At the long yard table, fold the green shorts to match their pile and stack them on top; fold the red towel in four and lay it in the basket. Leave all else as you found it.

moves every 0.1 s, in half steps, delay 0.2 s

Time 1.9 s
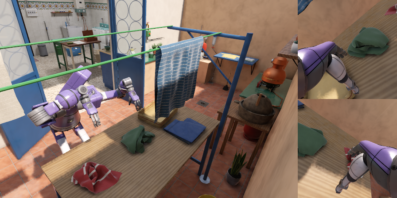C530 R412686496500600500568500427096t515488623i521606624m504606625r487607622e348651456 L475701568500600500432500573096t515512623i521394624m504394625r487393622e436705634

hold
B500502500
B502506502
B504511503
B505517505
B506522506
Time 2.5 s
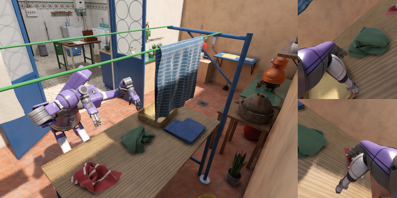C530 R413686497500600500569500427096t515488623i521606624m504606625r487607622e349651457 L476701569500600500431500573096t515512623i521394624m504394625r487393622e437705635

B508527507
B509530508
B510533509
B511535509
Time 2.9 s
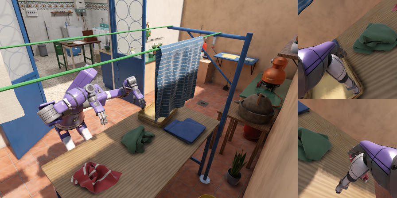C530 R424686504500600500570500429096t515488623i521606624m504606625r487607622e359651461 L486701577500600500430500571096t515512623i521394624m504394625r487393622e444705641

B511536510
B511537510
B511536510
B510533509
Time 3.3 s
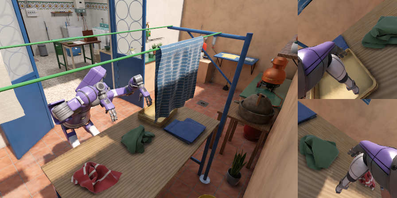C530 R440686513500600500572500431096t515488623i521606624m504606625r487607622e376651469 L500701588500600500428500569096t515512623i521394624m504394625r487393622e456705651

B509531508
B508528507
B507524507
B506520506
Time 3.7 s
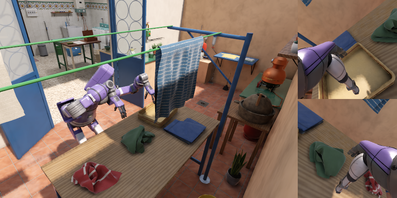C530 R456686524500600500574500433096t515488623i521606624m504606625r487607622e395651479 L513701600500600500426500567096t515512623i521394624m504394625r487393622e469705663

B505514504
B503508502
hold
hold
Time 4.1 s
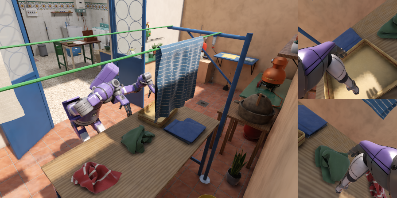C530 R463686529500600500575500434096t515488623i521606624m504606625r487607622e403650483 L519702606500600500425500566096t515512623i521394624m504394625r487393622e474705668

R498500495 L500500489500502500500
R496502486499498498500 L503500477500506500500r500502500
R491504475497496499500 L505500458500514500500t500495501i500503501m500502500
R485502463497494497500 L506500440500520500500t500498501i500502501r500502500
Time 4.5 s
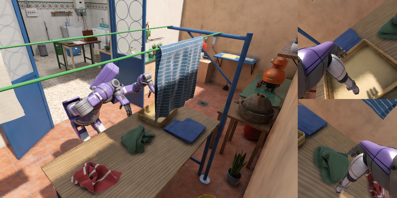C530 R462686528500600500575500434096t515488623i521606624m504606625r487607622e403651482 L519701604500600500426500567096t515512623i521394624m504394625r487393622e474704668

R483502453496490495500 L507500424500524500500t500493502i500505501m500504500r500502500
R481506447496490495500 L509500413500528500500t500498500r500503500
R478506446496490495500 L508500411500530500500t500496501i500499500m500501500r500503500
R477504445497488493500 L505500410497530499500t500491502i500499500m500501501r500504500
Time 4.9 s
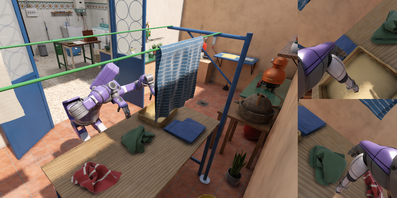C530 R459687519503600497579496438096t515488623i521606624m504606625r487607622e396653476 L521701591500600501437499578094t515507624i521400626m504397625r488396622e478696666

R474506444497488493500 L504500408497532499500t500499500i500498499m500504500
R473506444495488494500 L504502408498534501500t500499499i500500499r500504500
R473506446495488494500 L504502412498534501500m500504500r500503500
R472504447496488491500 L501502414497534499500t500498499i500500498m500505500r500504500
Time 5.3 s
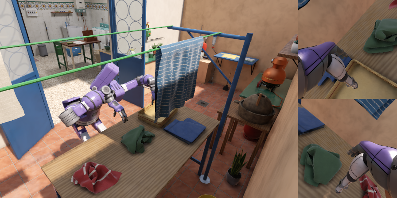C530 R454688507508600495583491445096t515488623i521606624m504606625r487607622e384660468 L522701571500600501457499590086t515502626i521402627m504400626r488400622e485680659

R469504450496486491500 L499500419497534499500t500497500i500498499m500501500r500502500
R468504453494486492500 L498500422499534498500t500485501i500502500m500505500r500502500e527468433
R469506455495486494500 L495502426499534498500t500497500i500499499r500503500
R469506457497486493500e421528496 L495506430498534501500t500498500i500504499m500505500r500505500
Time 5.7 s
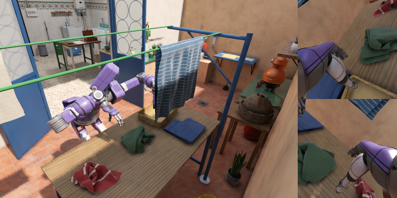C530 R448689496515599493587483454096t515488623i521606624m504606625r487607622e369667462 L522702553500600500481500598082t515500624i521403626m504404625r488404622e490667646

R467504456496486491500 L494510433498534501500t500500499i500501500m500501500r500503500
R467504456495486489500 L492516433500534500500t500488500i500503501m500503500r500503500
R468506459498486490500 L493520435500534500500t499500500i500501500r500502500
R468504459498486490500 L493522437500534500500t499500500i500505499m500505500r500505500
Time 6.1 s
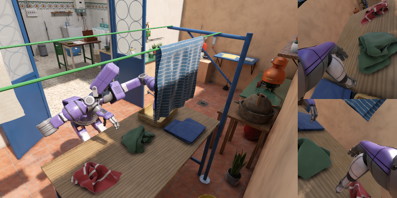C530 R441690485523597491591475466096t515488623i521606624m504606625r487607622e348676460 L520704536500600500510500599070t515492625i521406626m504408626r488409621e497663627

R468504459497486488500 L491524441497534499500t500503500i500507499m500504500
R469504461497484488500 L490526445497534499500t501490499i500499500m500501499r500501500
R468506464498484490500 L489530448500534500500t501500500i501500500m500502500r500502500
R468504464500484489500 L488532449500534500500t500498500i500504500m500505500r500504500
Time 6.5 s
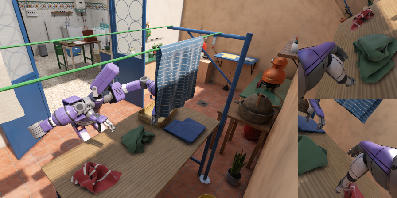C530 R435691478531595491591468475096t515488623i521606624m504606625r487607622e335682463 L519708525500600500532500595065t515492625i521412626m504413626r488413621e499664615

R470504468500486489500 L486528456500530500500
R473502475498488490500 L489524466500524500500i500504500r500503500
R481502482497492493500 L492518477500518500500i500504500e501520462
R489502490500494496500 L496512486499512498500t500494500i500502500m500502500e501514478
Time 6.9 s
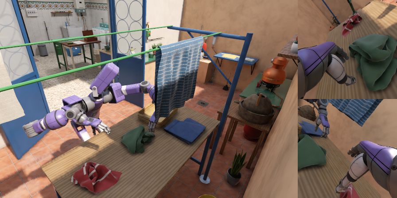C530 R429692471539592494591460486096t515488623i521606624m504606625r487607622e321686469 L516714514500600500554500584058t515489625i521415626m504417625r488416621e500669600

R496502495 Lt500499500m500501500e501508493
R499500498500500500500 L499500498500500500500t500497500i500502500m500501500
Lt500503500i500501500m500499500
hold
